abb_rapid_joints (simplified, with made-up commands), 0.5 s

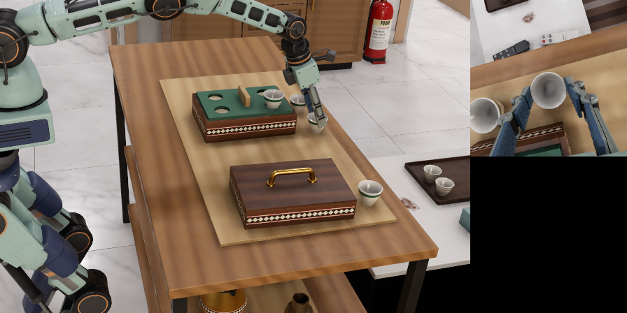R joints 14 70 23 48 -30 45 16, 806 -71 63, 37 -5 -93, -13 -99 0, 56. Torso joints 350. Base. Camera -19 -1404 897, 34 77 -54, 93 -38 4
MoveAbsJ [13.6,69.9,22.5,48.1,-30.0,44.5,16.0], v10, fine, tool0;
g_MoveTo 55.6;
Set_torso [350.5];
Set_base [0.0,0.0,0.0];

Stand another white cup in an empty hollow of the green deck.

MoveAbsJ [12.7,67.3,21.5,48.3,-29.3,46.7,19.0], v30, fine, tool0;
g_MoveTo 49.3;
